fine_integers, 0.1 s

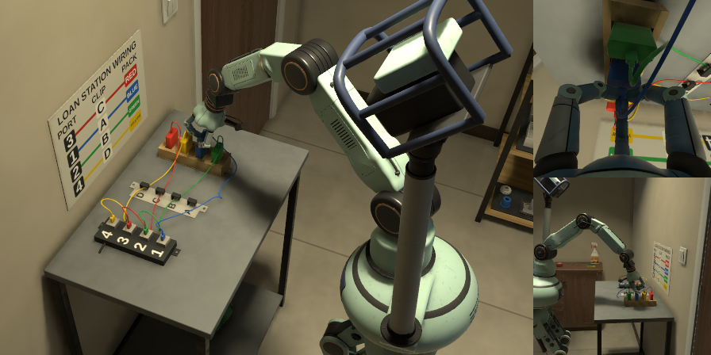R 601 -239 93, 32 -2 -95, 36 93 11, 4, tips 0 -12 132, 9 10 131, -4 2 127. Base. Camera -50 1118 1435, 22 -68 -70, -93 -36 5
60095,-23866,9277,5469,27595,685,434,0,-1241,13180,866,993,13097,-443,215,12711,0,0,0

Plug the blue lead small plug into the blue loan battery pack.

60241,-23739,8675,5202,27696,583,0,0,-301,12596,-130,-90,12223,39,-21,12391,22,0,0
